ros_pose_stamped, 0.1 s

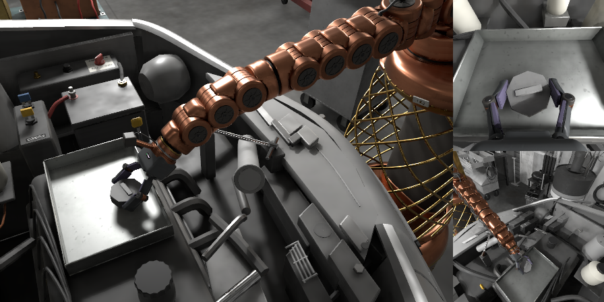R 993 34 190, 80 2 -60, 3 -100 0, 74. Camera 1042 671 873, -32 -66 -68, -90 44 0
pose: {position: {x: 0.9934, y: 0.0343, z: 0.1905}, orientation: {x: -0.894, y: -0.015, z: -0.447, w: 0.006}}
gripper: {position: 0.0736}

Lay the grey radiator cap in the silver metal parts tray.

pose: {position: {x: 0.9925, y: 0.0353, z: 0.1813}, orientation: {x: -0.895, y: -0.016, z: -0.446, w: 0.008}}
gripper: {position: 0.0616}
